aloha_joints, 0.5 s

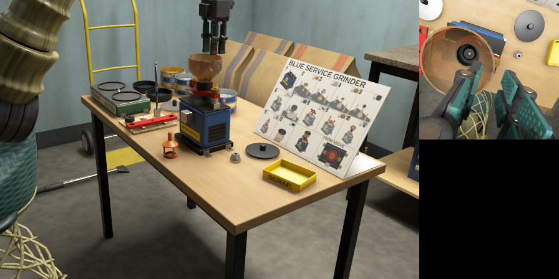R joints 154 11 20 97 -20 -63 32, 733 -144 345, -1 0 -100, -15 -99 0, 28. Torso joints 557. Base. Camera -152 -1059 611, 63 66 -41, 73 -68 2
[2.685, 0.197, 0.350, 1.701, -0.357, -1.096, 0.559, 0.25, 0.557, 0.000, 0.000, 0.000]

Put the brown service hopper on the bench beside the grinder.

[2.668, 0.193, 0.340, 1.720, -0.364, -1.055, 0.562, 0.25, 0.557, 0.000, 0.000, 0.000]
